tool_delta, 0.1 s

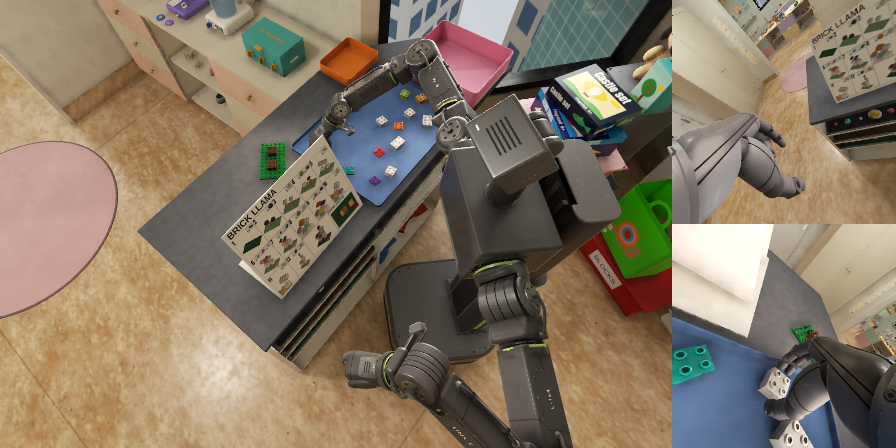R -117 1128 853, 0 100 0, -89 0 -46, 41, tips 13 12 104, 20 66 105, 6 66 105, -8 34 56, -17 33 50. L 8 827 90, 0 100 0, 99 0 -17, 30, tips 13 -10 104, 12 -69 105, 5 -37 63, -8 -34 55, -17 -32 50. Base. Camera 1157, -5 89 45, 100 6 0

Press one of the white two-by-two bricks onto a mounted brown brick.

R500496503500500500501t500500500i500500500m500500500r500499500l499500500 L500500500500500500501t499500501i500500500m500500500r500500499l500500500 B500500500
